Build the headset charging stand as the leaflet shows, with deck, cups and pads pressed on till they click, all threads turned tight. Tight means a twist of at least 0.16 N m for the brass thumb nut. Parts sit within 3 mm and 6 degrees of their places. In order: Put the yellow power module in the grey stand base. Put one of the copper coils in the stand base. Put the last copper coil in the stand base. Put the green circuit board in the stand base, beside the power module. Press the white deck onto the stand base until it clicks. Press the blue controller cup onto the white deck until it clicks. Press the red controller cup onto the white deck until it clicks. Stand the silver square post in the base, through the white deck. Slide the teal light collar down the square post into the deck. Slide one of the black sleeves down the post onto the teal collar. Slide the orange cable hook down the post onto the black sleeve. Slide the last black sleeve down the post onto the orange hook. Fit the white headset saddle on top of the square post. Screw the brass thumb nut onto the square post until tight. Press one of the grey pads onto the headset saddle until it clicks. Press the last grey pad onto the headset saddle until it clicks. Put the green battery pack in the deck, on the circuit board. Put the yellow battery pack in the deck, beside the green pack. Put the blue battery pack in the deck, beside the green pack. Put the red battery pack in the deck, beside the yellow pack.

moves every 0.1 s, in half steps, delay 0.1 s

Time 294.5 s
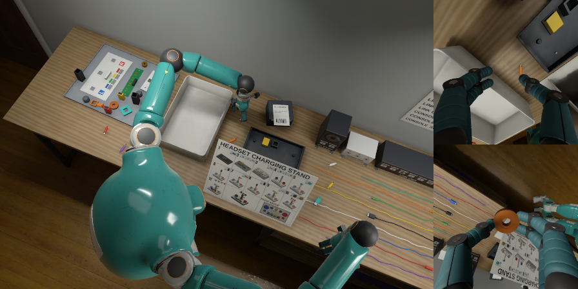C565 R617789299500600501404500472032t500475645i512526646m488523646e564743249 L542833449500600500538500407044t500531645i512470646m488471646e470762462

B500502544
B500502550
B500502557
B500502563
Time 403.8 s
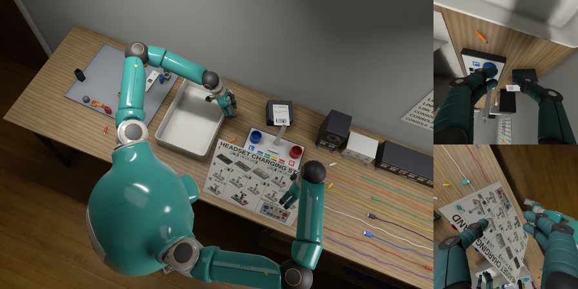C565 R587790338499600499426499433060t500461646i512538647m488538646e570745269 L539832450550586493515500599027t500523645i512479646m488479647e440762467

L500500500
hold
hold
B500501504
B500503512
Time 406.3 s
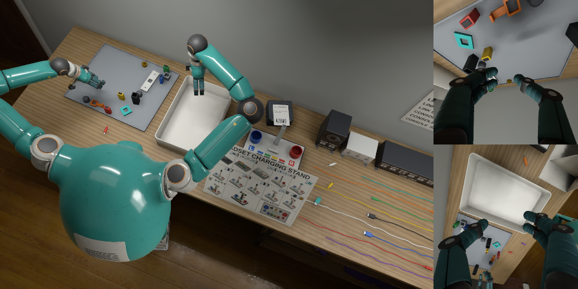C565 R491790459501600499513498401060t500461646i512538647m488538646e539745405 L372832483534586537427500568027t500523645i512479646m488479647e302762411

B497516561
B498514554
B498513547
B498511540
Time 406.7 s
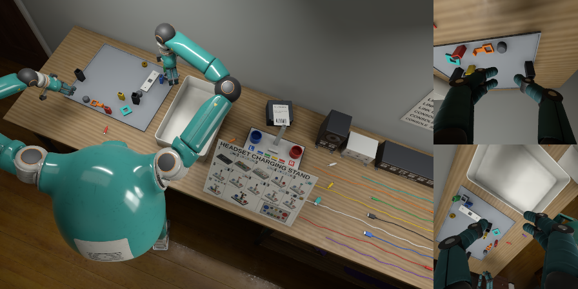C565 R465790468501600499530499405060t500461646i512538647m488538646e521745423 L343832471528586542416500555027t500523645i512479646m488479647e286762389

B499509532
B499506524
B500504515
B500502507
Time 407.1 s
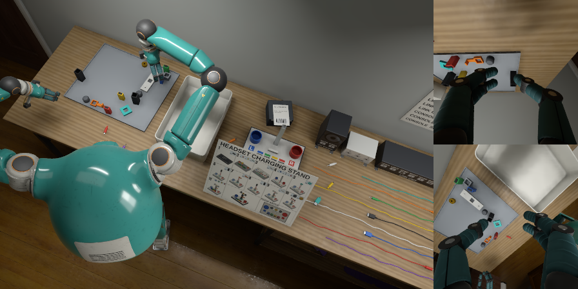C565 R453790470501600499537499407060t500461646i512538647m488538646e512745430 L331832464525586544413500548027t500523645i512479646m488479647e280762378

hold
hold
hold
hold
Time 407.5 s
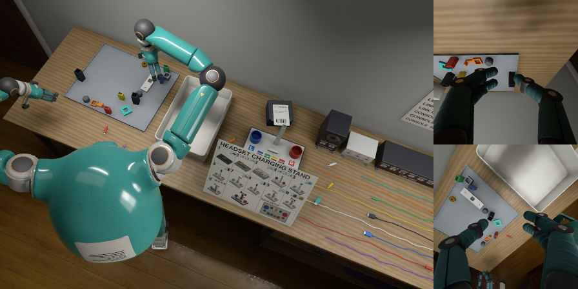C565 R452790470501600499537499407060t500461646i512538647m488538646e512745430 L331832464524587544412500548027t500523645i512479646m488479647e280762378

hold
R486518498t500501500i500499500m500499501
R472538496t500507499i500495499m500495500
R456560496t500503500i500497500m500497500
R444576494t500507499i500494499m500494499
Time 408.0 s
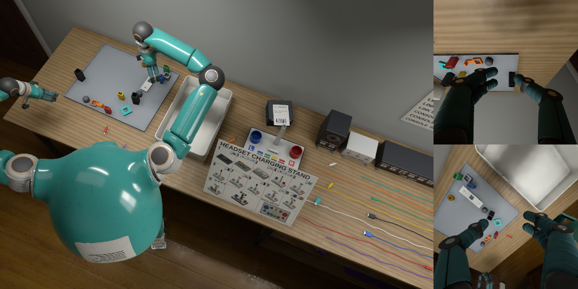C565 R448795470501600499537499407054t500464645i512536646m488536646e509748433 L331832464524587544412500548027t500523645i512479646m488479647e280762378

R435588491500498500500t500499500i500500501m500500501
R430590493m500501500
R428594492
R430596493m500501500e446540529
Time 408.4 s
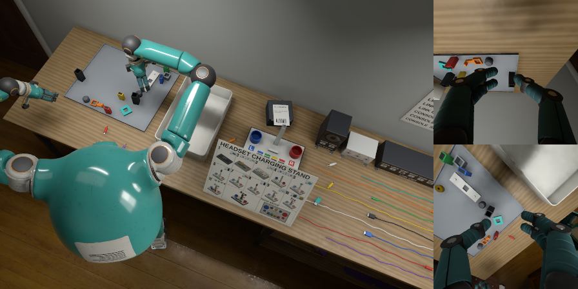C565 R434814469501600499538498408053t500465645i512535647m488534647e499756440 L331832464524587544412500548027t500523645i512479646m488479647e280762378

R430594493e442540526
R430592493
R431594491500498502500
R431592491
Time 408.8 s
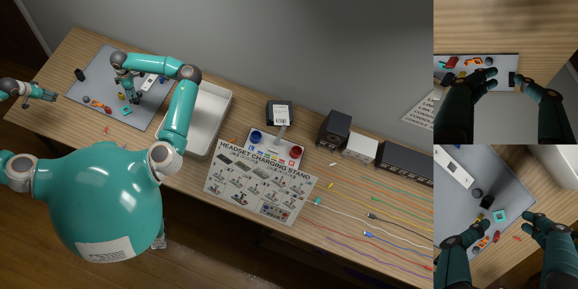C565 R419835467502600498538498408054t500464645i512535647m488535647e485766445 L331832464524587544412500548027t500523645i512479646m488479647e280762378

R437592491
R445586492
R466570497
R484554498
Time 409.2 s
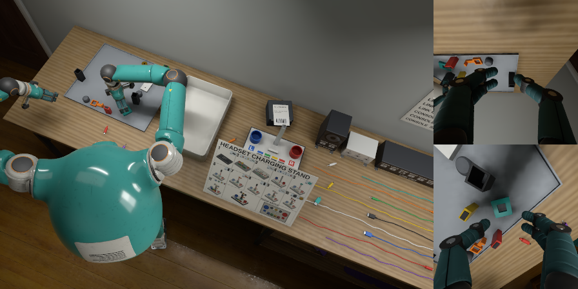C565 R406854465501600498539498408054t500464645i512535647m488535647e473778447 L331832464524587544412500548027t500523645i512479646m488479647e280762378

R496528499
R500510500
hold
hold
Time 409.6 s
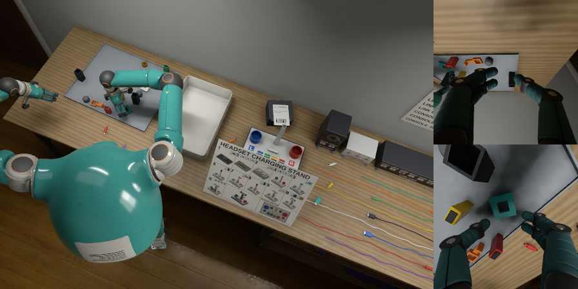C565 R405859466501600498539498408054t500464645i512535647m488535647e472780447 L331832464524587544412500548027t500523645i512479646m488479647e280762377

R505516505
R509532507500502502500
R507536505
R504526503
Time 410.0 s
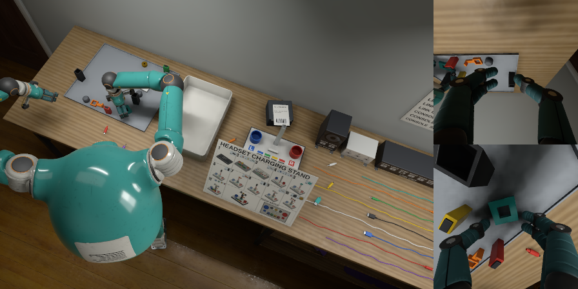C565 R406865467500600498538498407054t500464645i512535647m488535647e473783447 L331832464524587544412500548027t500523645i512479646m488479647e280762378

R500514500
hold
Rt500499501
R500504500500500500500
Rt500503501i500495500m500496500 Lt500504500i500495500m500495500
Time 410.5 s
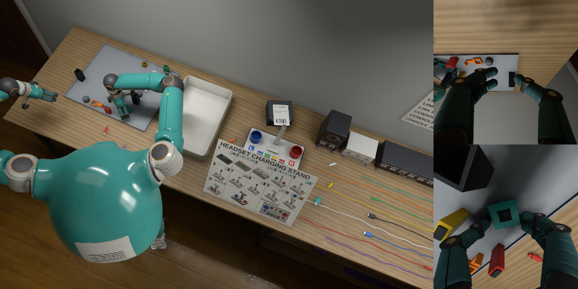C565 R406866467500600499538499407053t500465645i512535647m488535647e473784447 L331832464524587544412500548027t500523645i512479646m488479647e280762378

Rt500505500m500495500
Rm500495500 Lt500504500
Rt500505500i500494500m500495500
Rt500505500m500495500
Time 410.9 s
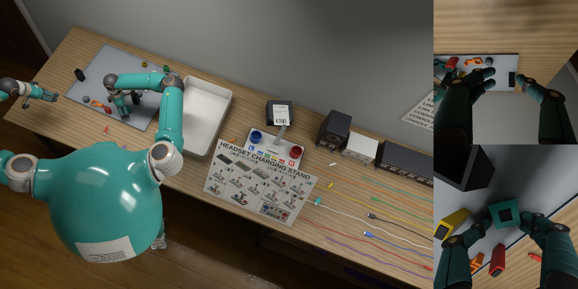C565 R406866467500600499538499407049t500466646i512533647m488531647e473784447 L331832464524587544412500548036t500527645i512474646m488474647e280762378

Rt500505500m500495500
Rt500506500i500494500
R501506496
hold
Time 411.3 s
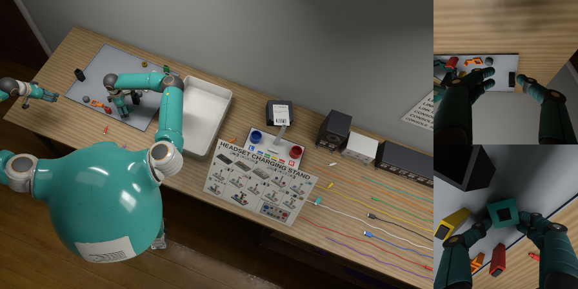C565 R406866467500600499538500407043t500468646i512529647m488526647e473784447 L331832464524587544412500548037t500527645i512474647m488474647e280762378

Rt500505499i500496499m500497500
Rt500509498i500493498m500494499
Rt500512497i500491497m500492498
R503502496i500492498m500494498
R503488494t500512497i500491498
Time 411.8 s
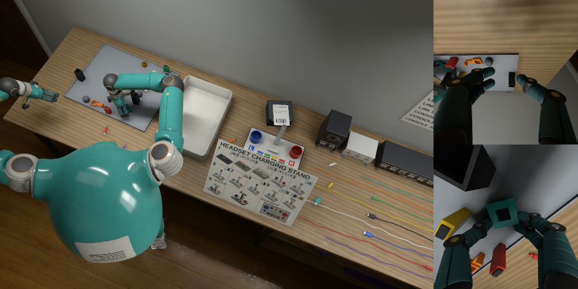C565 R406866467499600500538500407037t500469645i512527647m488520645e473784447 L331832464524587544412500548037t500527645i512474647m488474647e280762378

R503470496
R500444500i500489498m500499500
R504426501t500508498i500490498
R526410500500494500500
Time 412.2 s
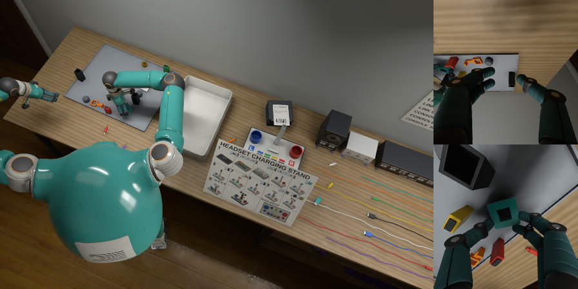C565 R406857467500600499538499407035t500472645i512529647m488519645e475778447 L331832464524587544412500548037t500527645i512474647m488474647e280761377

R553406499500488500500t500507499i500491498e557436494
R577412498498482500500i500490498m500500501
R593420497498478498500
R600426495498476498500t500506498i500492498
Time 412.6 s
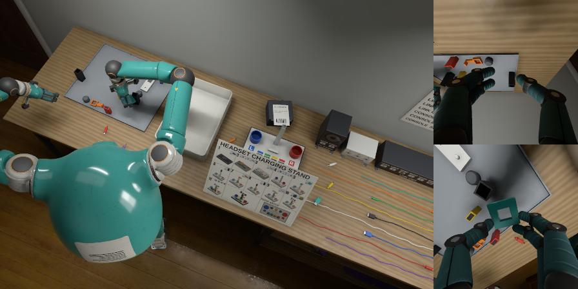C565 R419838466500600499547499412035t500471645i512529647m488519646e491765444 L331832464524586544412500548037t500527645i512474647m488474647e280762377

R602426496498476498500t500505499m500501500 L501500504
R600426495498476500500t500504499i500493499 L509504523
R599426497498476500500t500503500i500494499m500502500 L517508551
R599426497498478498500t500503499 L527514582
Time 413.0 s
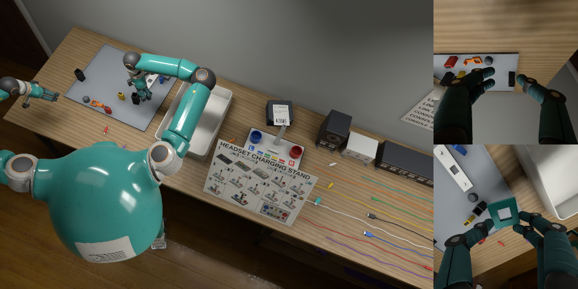C565 R441822465500600499562500422036t500471645i512529647m488520646e511757435 L332832468524587544412500548037t500527645i512474647m488474647e282763383

R599426497498478498500i500492498 L534516604
R599426497498476498500t500504499 L539518616
R599426497498476498500t500505499i500491498m500499500e559472439 L540518622500498502500
R597428497498478498500t500508498i500490498m500497499e550474440 L538520620
